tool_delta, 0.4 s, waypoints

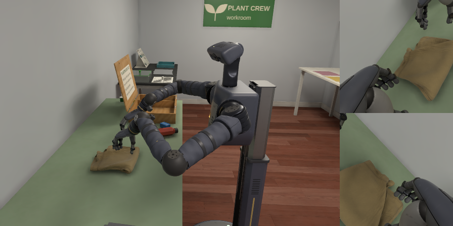R -222 631 1468, -10 99 -2, -97 -10 -23, 59, tips 15 10 124, 21 84 125, 4 84 126, -12 84 122, -27 87 109. L -208 619 1210, -6 100 4, 84 7 -53, 58, tips 15 -10 125, 21 -83 126, 4 -83 125, -12 -84 122, -28 -87 110. Base. Camera 1588, 1 33 94, 100 -2 0

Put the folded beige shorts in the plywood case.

R495461575496500500502t500499500i500501500m500501500r500501500l500501500 L575466595508497469504t500502500i500498500m500498500r500498500l500498500
